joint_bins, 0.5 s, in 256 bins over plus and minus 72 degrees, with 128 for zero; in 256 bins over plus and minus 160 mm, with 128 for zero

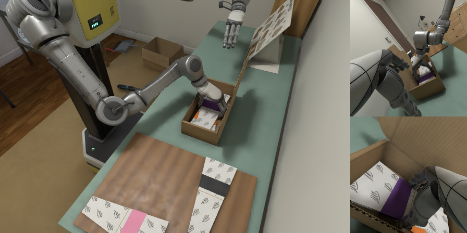R joints 40 16 -58 96 8 -86 68, 632 14 828, 0 0 -100, 100 2 0, 84, tips 11 2 134, 25 102 136, 7 101 135, -11 99 131. L joints 29 59 -15 104 114 -67 -51, 595 262 1003, 8 -42 -91, -16 89 -42, 104, tips 9 11 133, 25 -111 135, 6 -113 134, -11 -114 131. Torso joints 752. Base. Camera 771 -633 1525, -29 58 -76, 90 44 0

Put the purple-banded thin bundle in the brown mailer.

128 128 128 128 128 128 128 213 130 91 133 129 148 127 128 142 129 127 134 128 128 128 128 128 128 128 128 255 128 128 128 128 128 128 128 128 128 128 128 128 128 128 128 128
